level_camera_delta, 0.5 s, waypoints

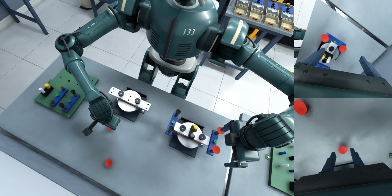R -137 703 217, -2 100 1, -91 -2 42, 45. L 310 541 97, 1 100 1, -11 1 -99, 110. Base. Camera 757, 5 89 46, 100 -6 0

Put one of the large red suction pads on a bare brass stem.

R501535500500501498500 L500500500 B500500500
